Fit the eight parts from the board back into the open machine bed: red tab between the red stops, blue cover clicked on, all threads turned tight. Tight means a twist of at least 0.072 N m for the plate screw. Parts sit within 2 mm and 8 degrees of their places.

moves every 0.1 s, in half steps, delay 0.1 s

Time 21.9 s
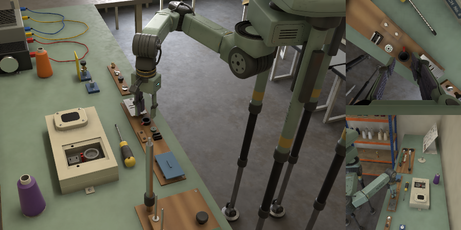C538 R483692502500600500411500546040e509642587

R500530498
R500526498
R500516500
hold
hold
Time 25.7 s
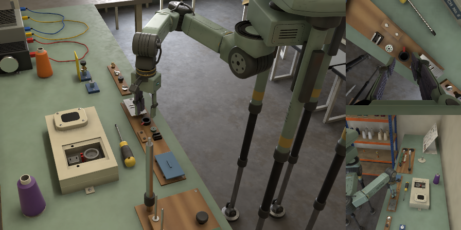C538 R483690501500600500411500546040e508642587

R500520500
R500528502
R500532502
R500526500
R500516498
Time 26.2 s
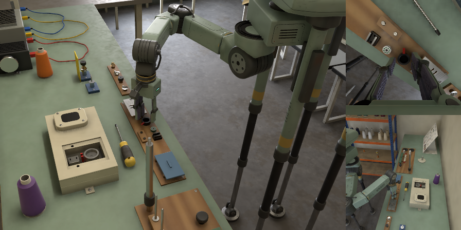C538 R483696502500600500411500546040e509645588

hold
R500508500
hold
hold
hold
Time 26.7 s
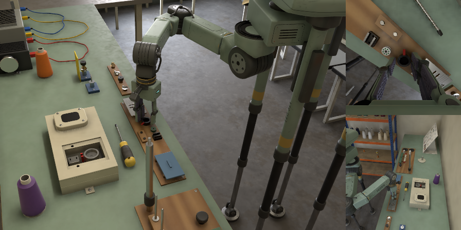C538 R483698502500600500411500546040e509646588

hold
R500498500500500500486
hold
hold
hold
hold
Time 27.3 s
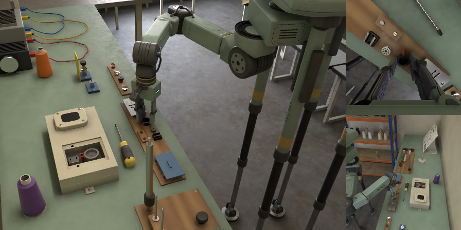C538 R483698502500600500411500546032e509646588

hold
R500500500500500500492
hold
hold
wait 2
R500494500
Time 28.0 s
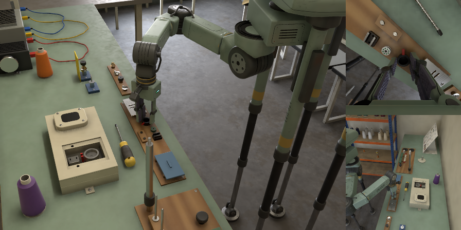C538 R483698502500600500411500546032e509646588

R500484500
R500470498
R497456496
R487440484500506500500
R477430467500512500500e475436468
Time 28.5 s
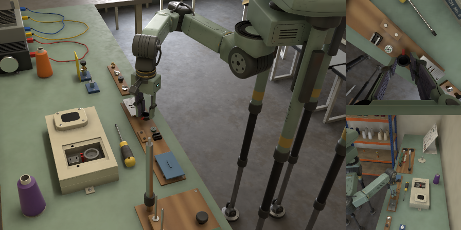C538 R482690501500600500412500547032e508642587

R458442440500522500500e459418442
R441462418500532500500
R431484406500538500500
R430496404500538500500
R430502404498538502500
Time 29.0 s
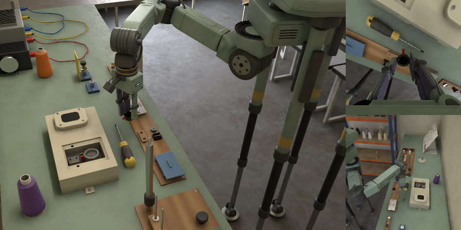C538 R468679482501600501426500568032e496627570

R430504402498538502500
R430506404498538502500
R437510411500534502500
R446514425498528502500
R459514442498522502500
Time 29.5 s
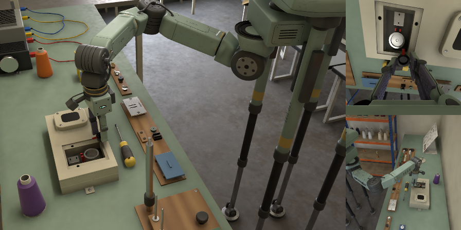C538 R451680457501600501452500588032e483625543

R470512460498518502500
R482510476500510502500
R491506491500504502500
hold
hold
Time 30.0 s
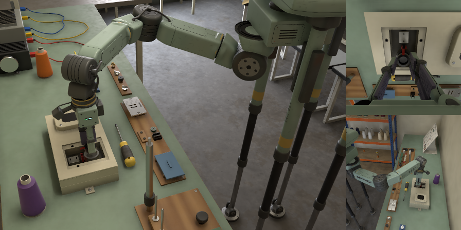C538 R445682450500600500462500593032e480626533

hold
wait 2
R500508500500498500500
R500516500
R500524500500498500500
R500524500
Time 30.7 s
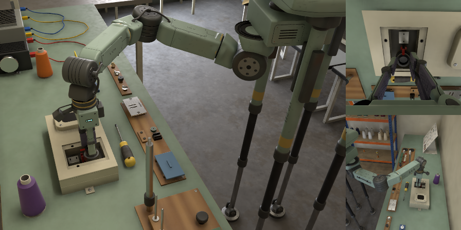C538 R445684450500600500461500592032e480627533

R500520500
R500516500
R500512500
hold
R500506500
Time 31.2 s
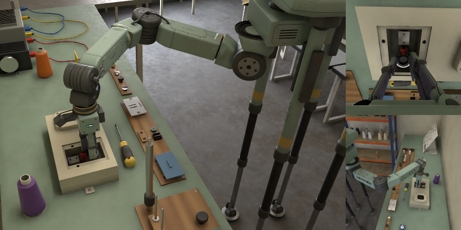C538 R445688450500600500461500592032e480629533

hold
hold
R498504500500500498510
R498504500500500498505
hold
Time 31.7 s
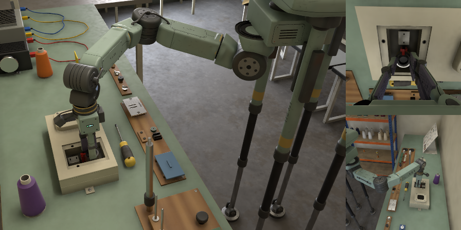C538 R445688450500600500461500592034e480629533

R500506500
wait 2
R500496500
R500484502500500502500
R507468509496500511500
R517458518488500524500
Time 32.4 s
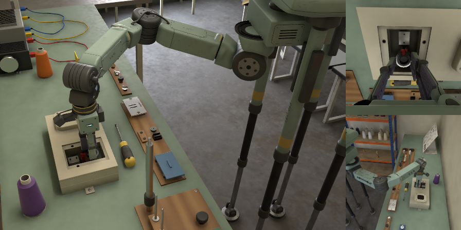C538 R445687450500600500461500592037e480628533

R529464532480500542500e534472602
R541476544474500555500e548480628
R551484555469500563500
R562486559467500564500
R578492569475498546500
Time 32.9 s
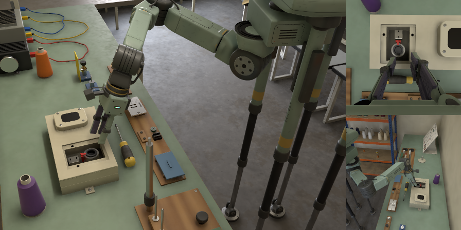C538 R453679459460590482461501592037e491622559

R589502579486498525500
R590516583504500489500
R583526578522500456500
R574530569533500436500
R568530560534500430500
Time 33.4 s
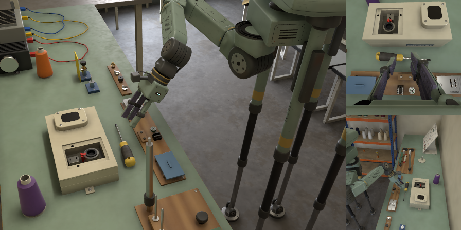C538 R475681479452584477461503592037e509621583

R558530550530500435500
R549534541526500445500
R530534526517498467500
R514530512509498482500
R504516501
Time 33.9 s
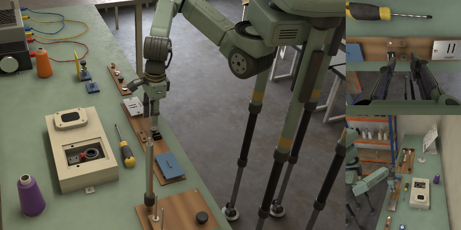C538 R489689491497600498462501592037e507620581

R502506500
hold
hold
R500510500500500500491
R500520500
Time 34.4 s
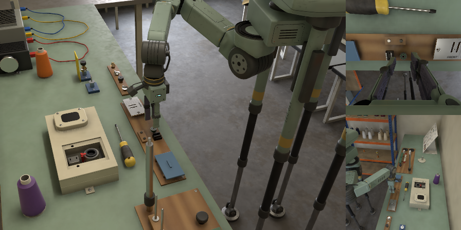C538 R489692492500600500462500592037e506621580

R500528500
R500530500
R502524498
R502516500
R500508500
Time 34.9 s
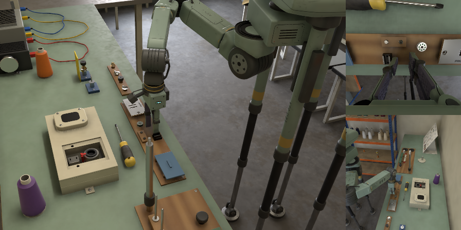C538 R489698491500600500462500592028e505624580

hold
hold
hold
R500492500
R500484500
